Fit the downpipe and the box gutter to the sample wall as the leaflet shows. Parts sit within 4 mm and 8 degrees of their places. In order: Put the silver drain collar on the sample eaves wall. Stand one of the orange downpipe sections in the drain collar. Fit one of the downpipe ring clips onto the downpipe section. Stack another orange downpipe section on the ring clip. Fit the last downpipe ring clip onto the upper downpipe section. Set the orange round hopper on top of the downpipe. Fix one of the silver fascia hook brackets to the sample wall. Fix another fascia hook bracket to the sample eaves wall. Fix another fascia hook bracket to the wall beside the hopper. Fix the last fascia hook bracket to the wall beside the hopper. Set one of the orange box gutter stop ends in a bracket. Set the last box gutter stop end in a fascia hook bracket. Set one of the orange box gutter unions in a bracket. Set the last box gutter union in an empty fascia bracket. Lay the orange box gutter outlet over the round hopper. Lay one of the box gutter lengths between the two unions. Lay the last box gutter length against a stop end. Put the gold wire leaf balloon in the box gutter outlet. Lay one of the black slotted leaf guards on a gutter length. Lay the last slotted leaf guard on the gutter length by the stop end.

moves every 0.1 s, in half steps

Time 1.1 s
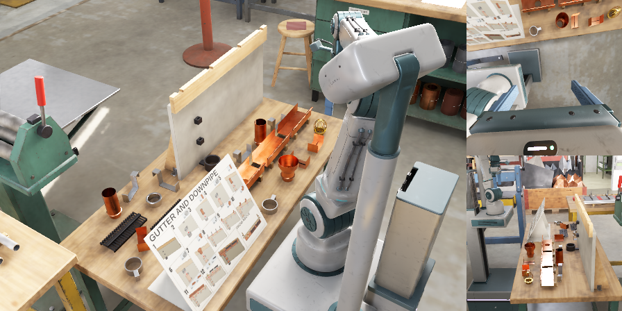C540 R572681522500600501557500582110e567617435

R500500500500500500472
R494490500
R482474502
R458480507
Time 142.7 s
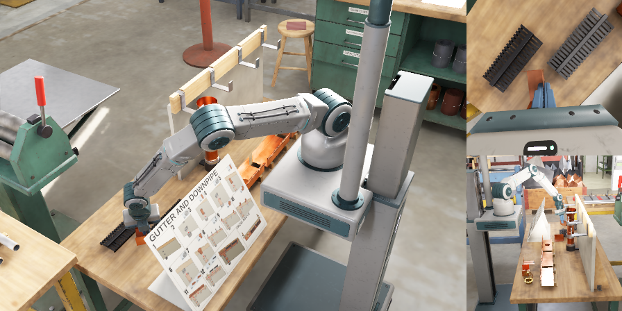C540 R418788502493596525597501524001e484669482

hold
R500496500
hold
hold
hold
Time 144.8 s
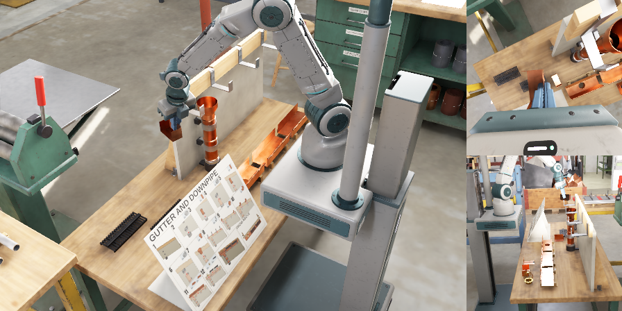C540 R449714552481596521577501564001e526604519

R565428606500476500500
R565434608502478499500
R568442611502478499500
R572448614502476499500
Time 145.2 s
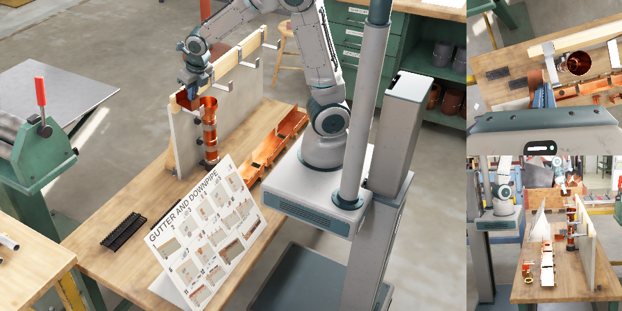C540 R461702571479596519567501574001e542598529

R575456617500478500500
R573464618500480500500
R574472620502486499500
R576478621502490499500
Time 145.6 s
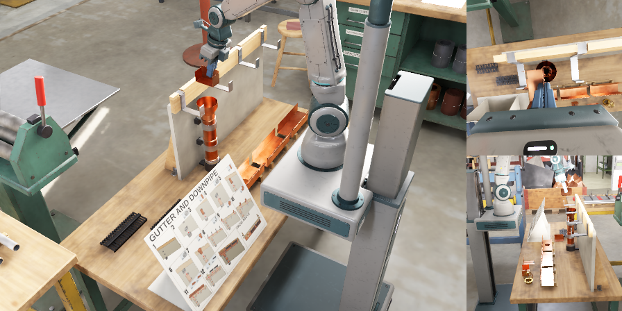C540 R476694594476596515556501583001e549597534

R577484623
R579488622
R577492623
R577496623
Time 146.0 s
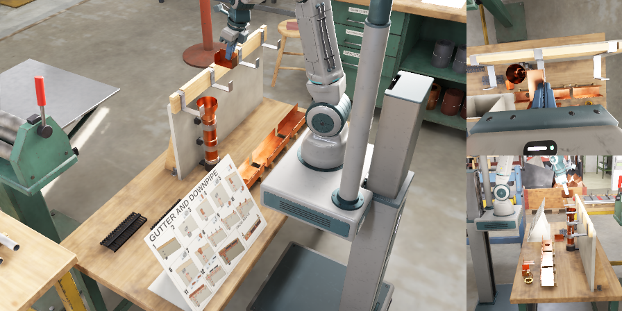C540 R492690618476596515553500585001e546599542

R578500625e459524564
R580502624
R577504623
R577506623
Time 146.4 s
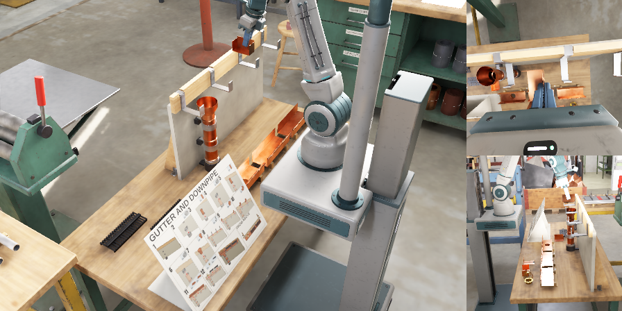C540 R510690646476596515553500585001e539604556

R577508623
R575510624
R573512624
R571514625
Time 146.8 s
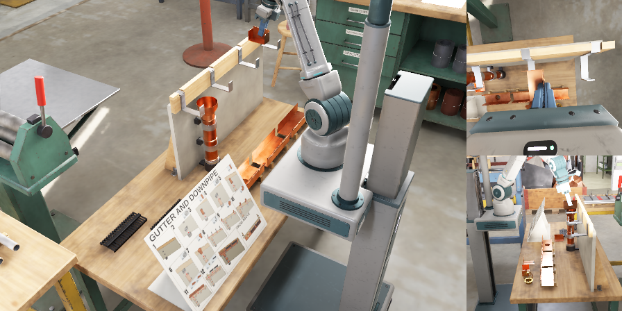C540 R523692668477596515553499585001e538615577

R568520626
R563526624e529596613
R549534610e532600603
R531540591e532596586
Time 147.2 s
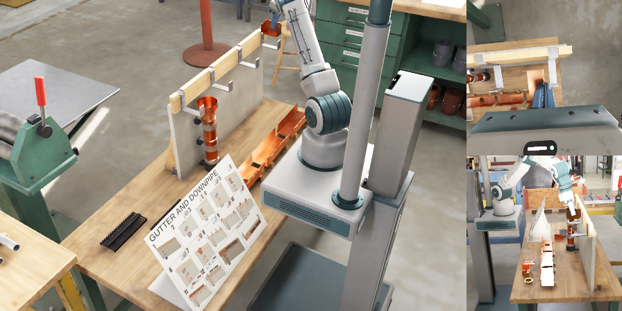C540 R538697695477596515553499585001e544633599

R509538560
R496532536
R490518514
R495508504
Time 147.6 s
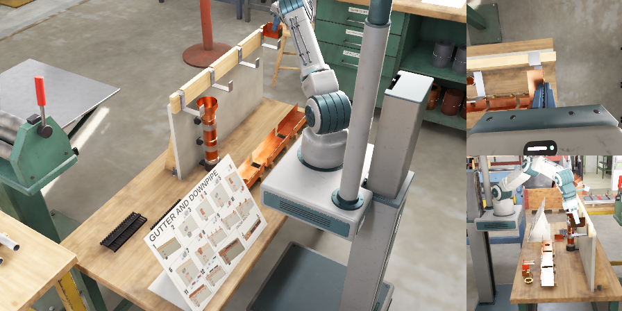C540 R539703703477596515553499585001e547645607

hold
hold
hold
R498500501
R496504501
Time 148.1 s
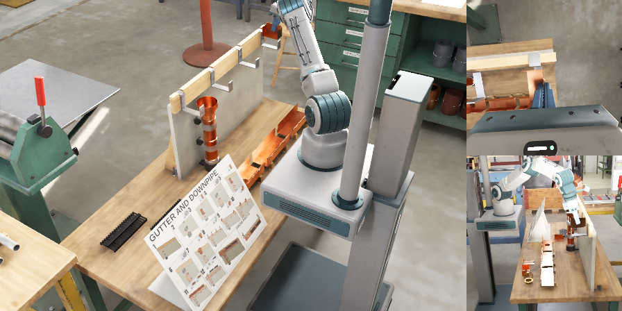C540 R538704704477596516553499585001e547644607

R497508503
R495510504
R495510504
R494510502
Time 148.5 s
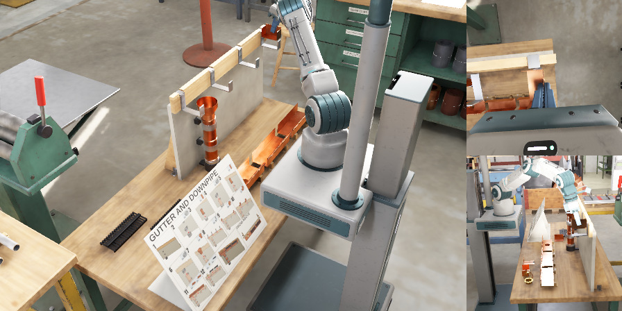C540 R538705704477596516553499585001e547646608

R494510500
R496508499
R498508501
R498510501
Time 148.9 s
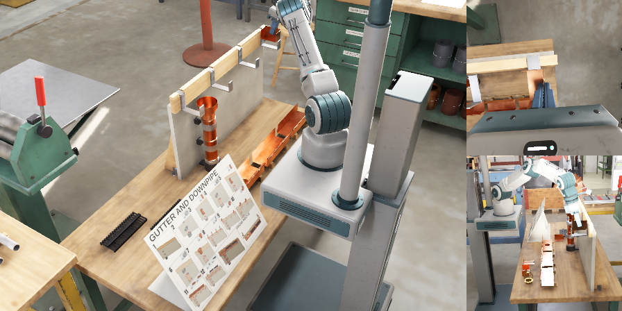C540 R537708705477596516553499585001e546647608

R498512501
R497512499
R497510499
R497510499
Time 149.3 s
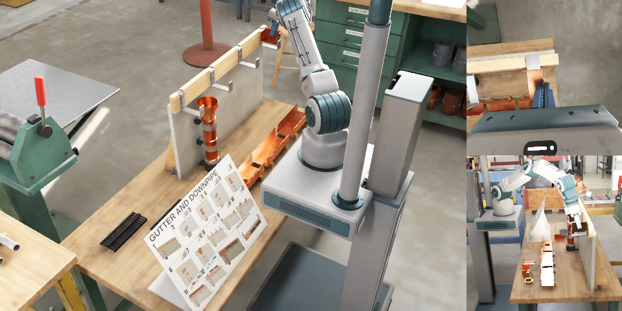C540 R537710705477596516553499585001e546647608

R498510501
R498512501
R498512501
R498512501
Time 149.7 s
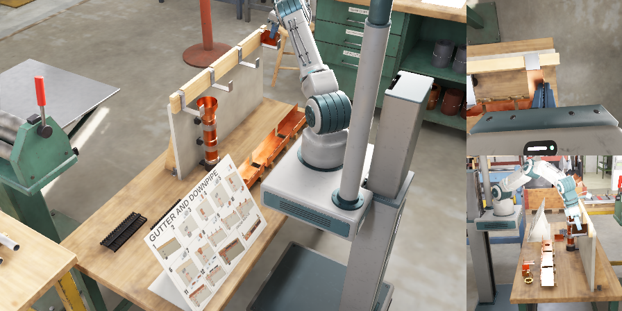C540 R537712705477596516553499585001e546648608

R498512501
R498514501
R498514501
R498512501
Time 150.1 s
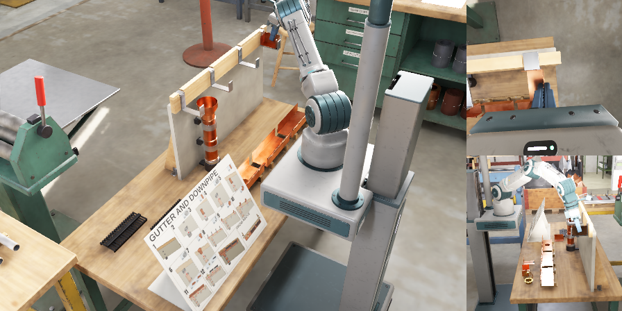C540 R537715705477596516553499585001e546648609

R498510501
R500510500
R500508500
hold
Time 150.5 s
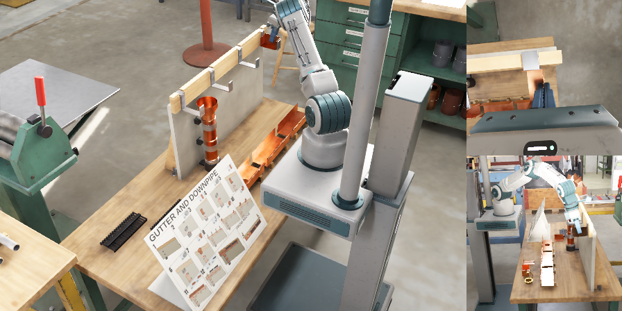C540 R537716705477596516552499585001e545648609

hold
hold
R500500500
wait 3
R500500500500500500514
hold
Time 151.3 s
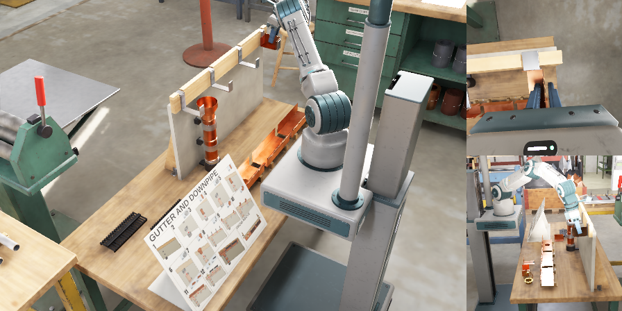C540 R536716705477596516552499585015e545648609

hold
R500500500
R502492499
R505476496
R512456491
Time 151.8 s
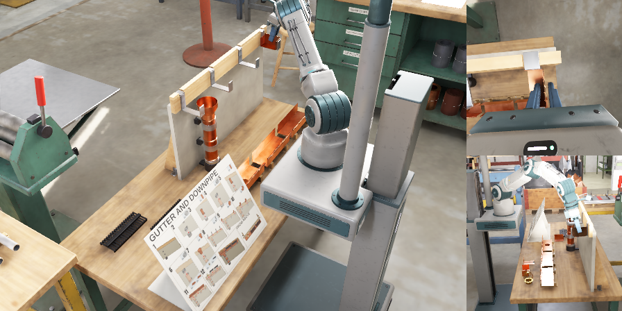C540 R537714704477596516552499585015e546648608

R516438486
R516432475
R515436458
R509446450
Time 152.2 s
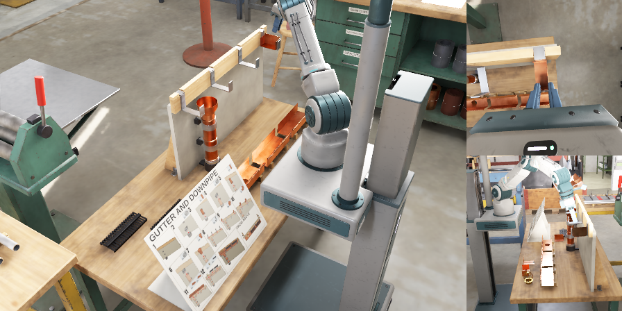C540 R540701698477596516553498585015e547638603

R508458457
R505474473
R504490488
hold
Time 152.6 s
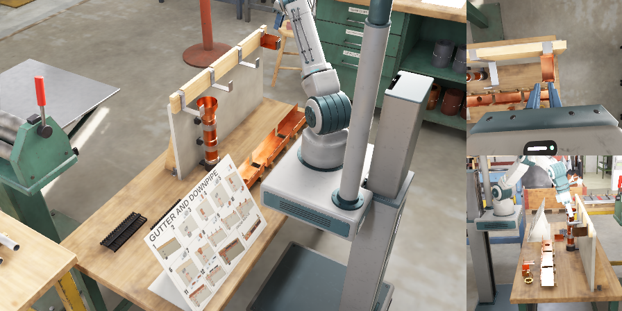C540 R541696693477596516553499585015e546631597

hold
hold
B498500500
B489500500
B474500500
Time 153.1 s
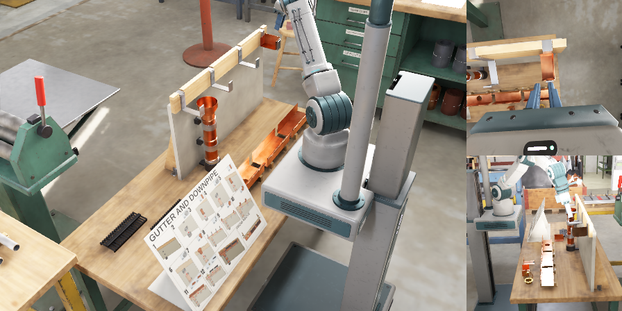C540 R543697692477596516553499585015e547631597

R503498497 B458500500
R505496496 B446500500
B439500501
B437500501
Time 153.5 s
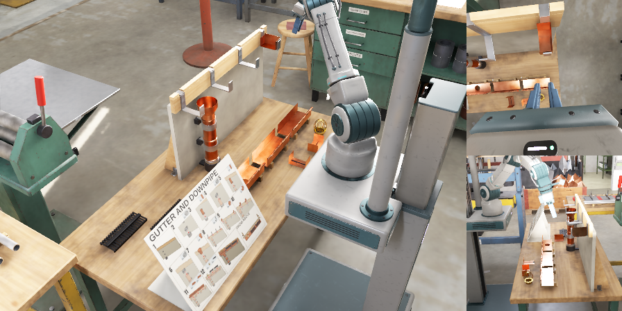C540 R562696681477596516553499585015e564631586

B440500501
B448500500
B460500500
B476500500
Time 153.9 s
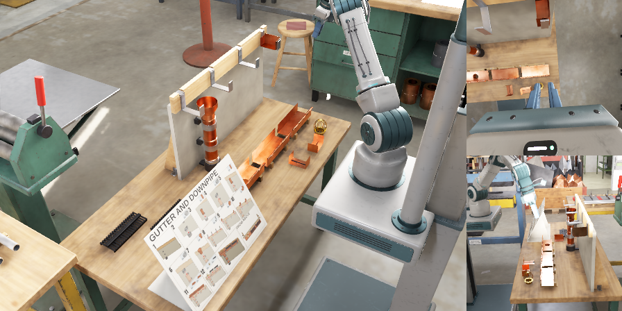C540 R579696670477596516553499585015e582631575

hold
hold
hold
hold
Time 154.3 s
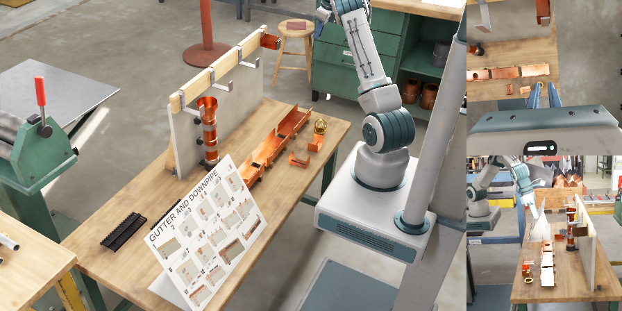C540 R578697670477596516553499585015e584631574

hold
hold
hold
hold
R491486486500500500509
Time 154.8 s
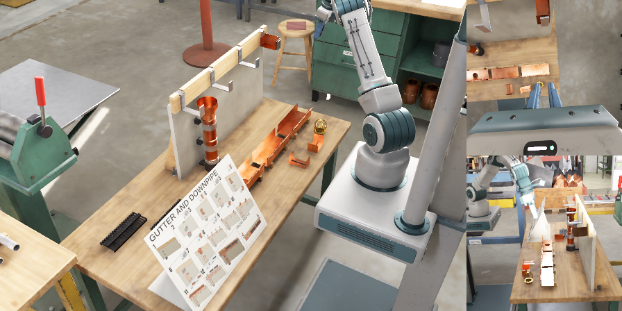C540 R579696670477596516553499585015e584631574

R477472472
R459466451
R444474433499500498500
R432492420
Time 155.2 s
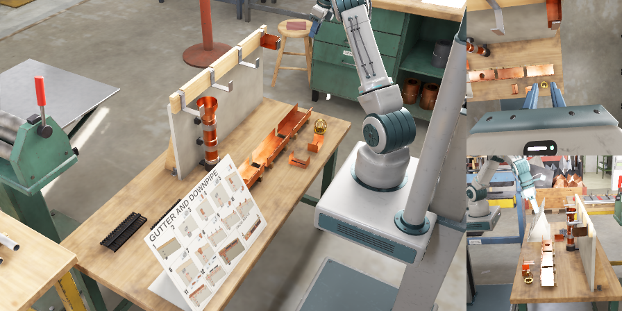C540 R572691661477596516553499585024e580623566

R426506414499500496500
R423522413497500497500
R422530416496498495500
R425538417496498495500e466480447
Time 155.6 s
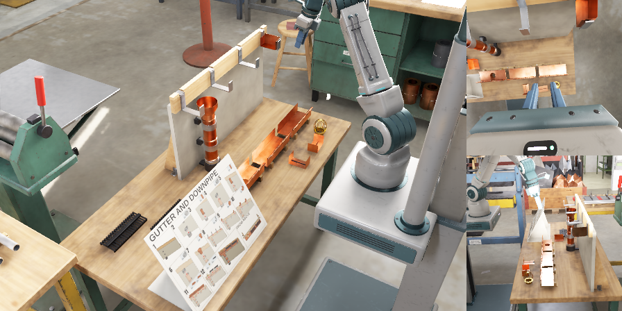C540 R557695645479597514553499585024e574615552

R425542419496500495500e464484449
R425546419496500495500e466490455
R427548422496500495500e468492460
R427550422496498495500
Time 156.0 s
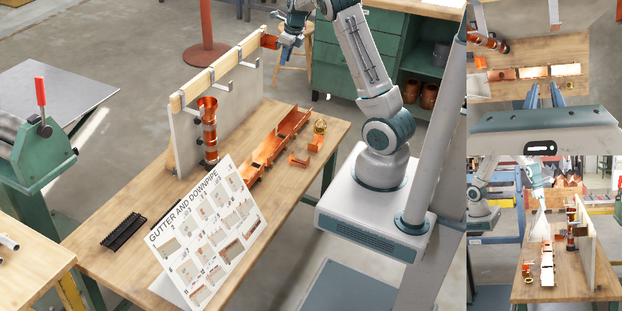C540 R541704629482598512553499585024e567612543

R427550422496498495500
R427552422498498494500
R428554424498500494500
R426554425496500495500
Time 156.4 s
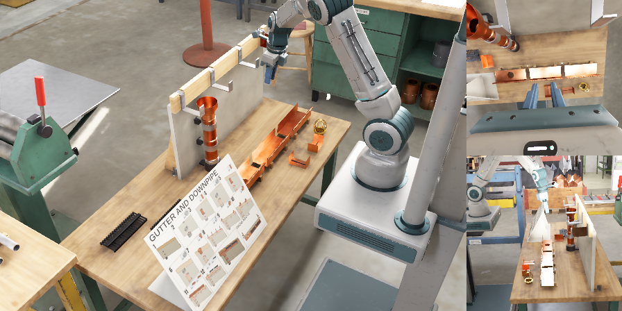C540 R526714614485598510552499585024e560613536

R426554425496500495500
R428556426496500495500
R428558424496500495500e447526471
R428556426496498495500
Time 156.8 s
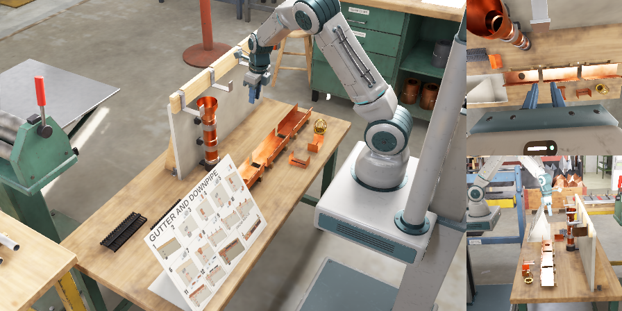C540 R511726599489599507552499585024e551617531

R426556427498498494500
R429558428498500494500
R428560426497500497500
R429560428497500497500
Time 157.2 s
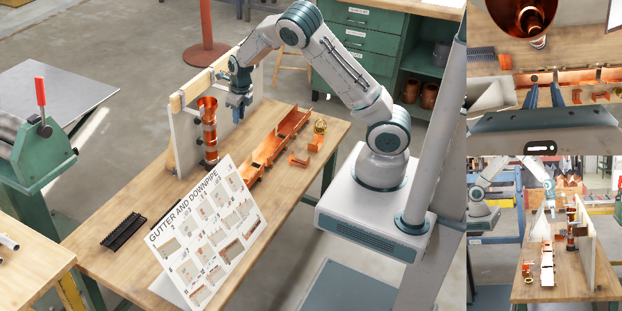C540 R497737584493600506551499586024e540624526

R428560431497500497500
R429562428496498495500
R430562430498498494500e445558465
R430562430498500494500e446562462
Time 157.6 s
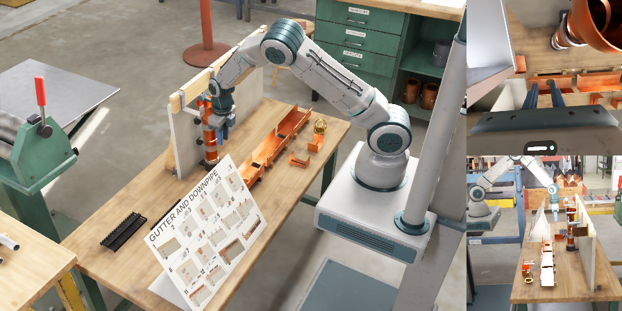C540 R482750570496600503551499586024e529634520

R428564433499500496500e449566465
R428568433497500497500e453568470
R432570436e456572472
R437576438497500499500
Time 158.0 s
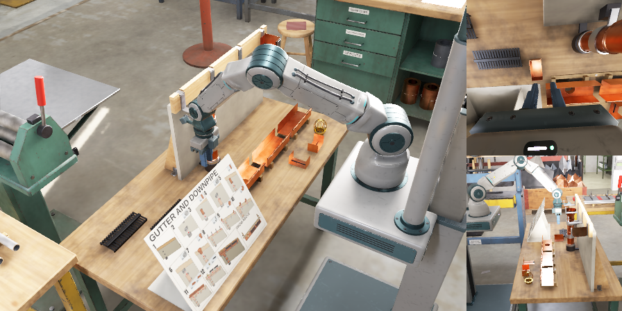C540 R467763557499600502551499586024e519648513

R448580445
R473580461
R496574478
R514554493
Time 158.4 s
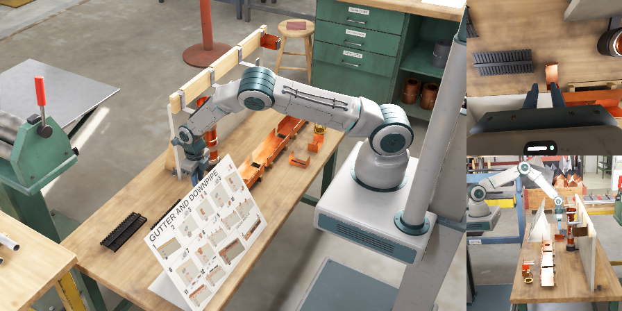C540 R460779548499600501550499586024e513661511

R522534501
R516516503
hold
hold
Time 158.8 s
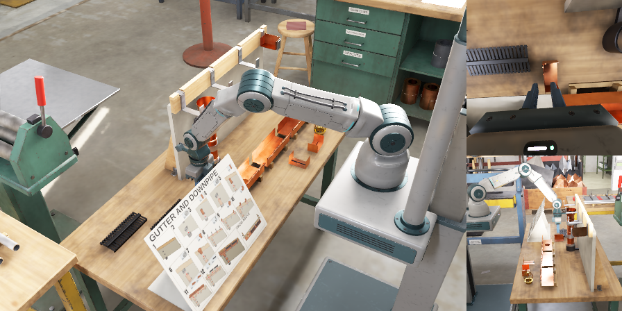C540 R463784548499600501550500586024e513662512

hold
hold
R501510502
R501524502
R499538503
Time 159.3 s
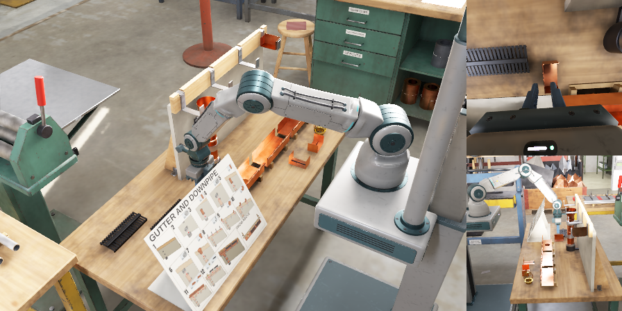C540 R463786549499600501550500586024e513664513

R498544501
R498544501
R500540500
R500530500
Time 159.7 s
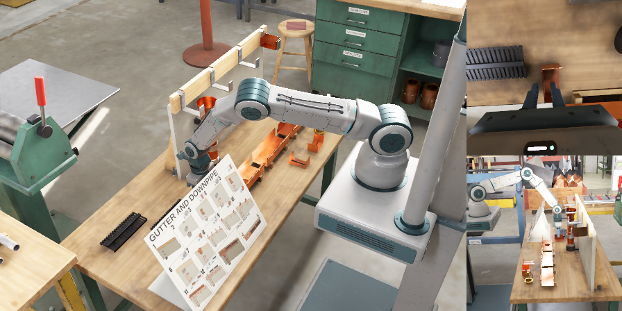C540 R463795549499600501550499586024e511671514

R500520500
R500510500
R500504500
hold
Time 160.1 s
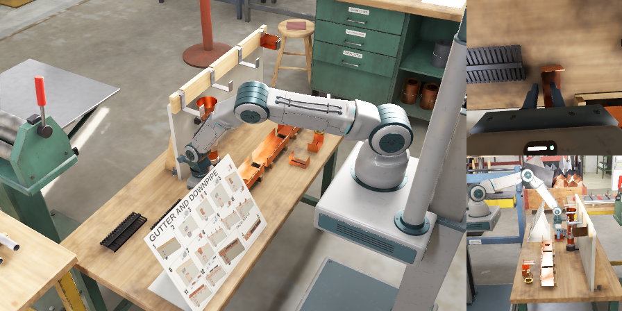C540 R463797549499600501550500586024e511673515

R500500500502500499476
hold
hold
hold
R500494500
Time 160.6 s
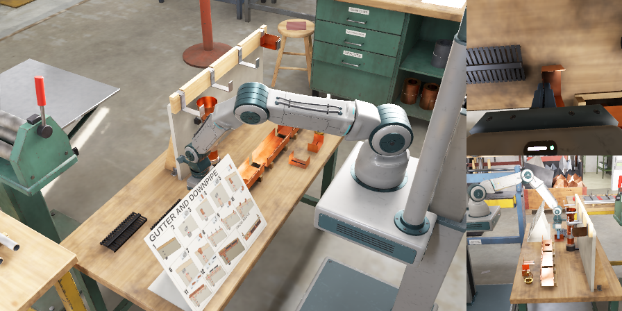C540 R463797549499600502550499586001e511673514

R500484500
R500472500
R500462500
R502460499e505472490
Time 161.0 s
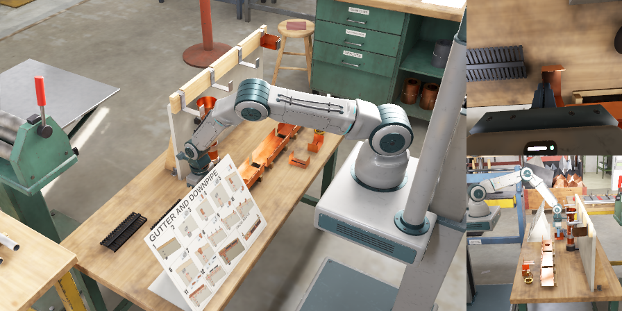C540 R463793549499600502550499586001e511669513

R500464500e504476488
R502478499
hold
hold
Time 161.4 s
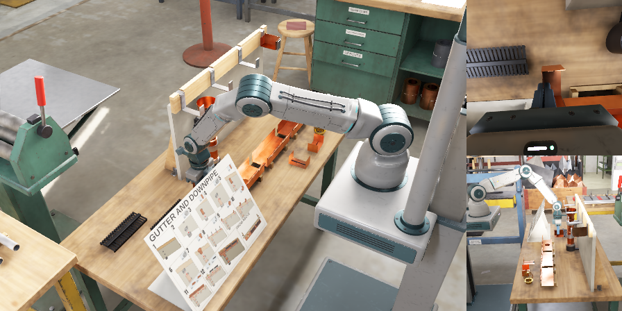C540 R463788549499600502550499586001e512666512

hold
R485486495
R471468491
R458442485
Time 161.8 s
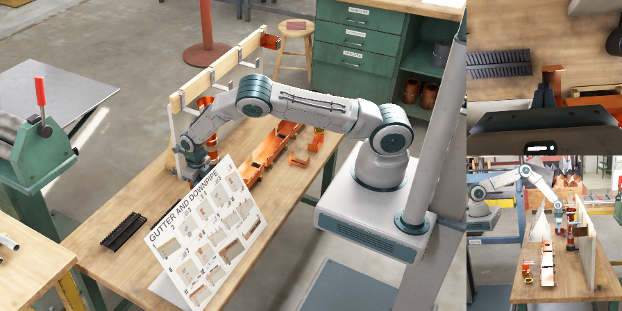C540 R459784547499600502550499586001e512665511

R457424486
R460404489
R466394493
R473388497499500503500
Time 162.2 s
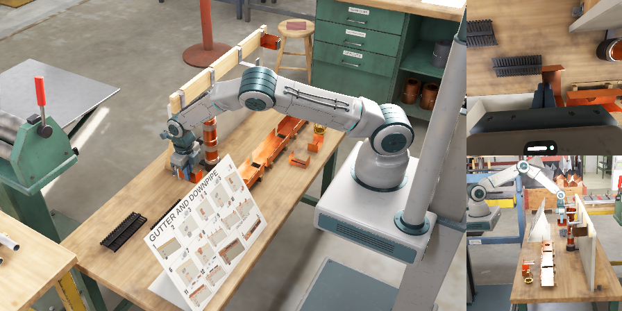C540 R453767545499600502550499586001e514658507

R481386501
R492384507e525442493
R498384511e528446494
R504384518498502501500e530444500
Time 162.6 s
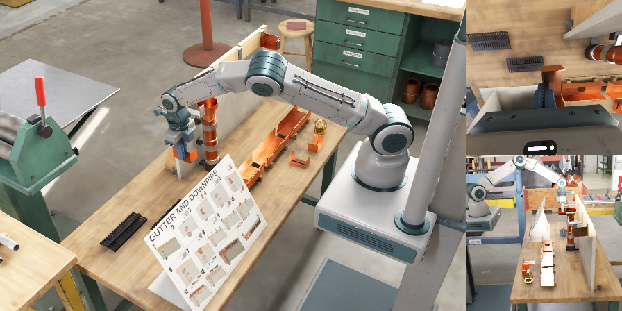C540 R450744546498600501551500586001e519646506

R511386524
R517388530
R523394534501500502500
R530396540
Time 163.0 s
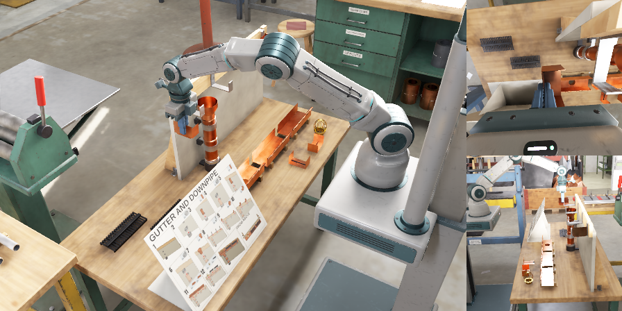C540 R454719553497600501551501586001e526635508

R534398547498500501500
R538402552498500501500
R538408558
R533426567
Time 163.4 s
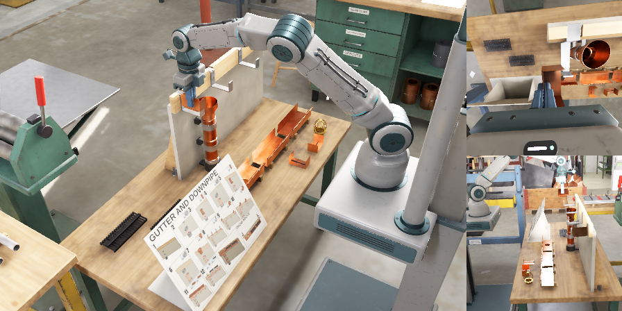C540 R462700563496600500552502586001e534626513

R523452575
R500502564e485526535
R480538546e471542530
R474550522500500500500e469542520
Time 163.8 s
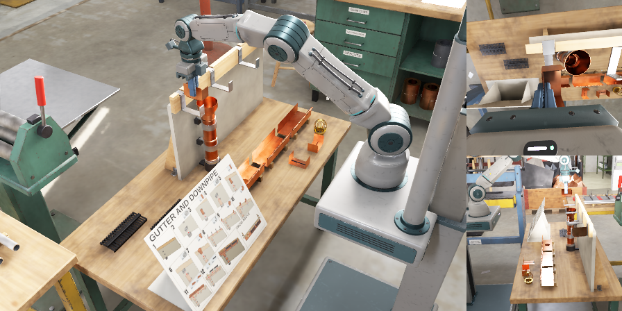C540 R462701575496600500552502586001e533629520

R480536514
R491518505
hold
hold
